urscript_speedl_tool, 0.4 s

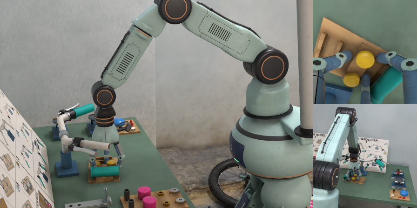R -173 712 1434, 0 100 -1, 11 -1 -99, 50, tips 0 -35 147, 26 17 146, -27 18 146. Base. Camera 733, 0 33 94, 100 1 0

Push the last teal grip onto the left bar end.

speedl(in_tool([0.000, 0.000, -0.013, 0.00, 0.00, 0.00]), a=5)
rq_move(163)
set_thumb([0.000, 0.000, 0.000])
set_index([0.000, 0.000, 0.000])
set_middle([0.000, 0.000, 0.000])
set_base([0.000, 0.000, 0.000])
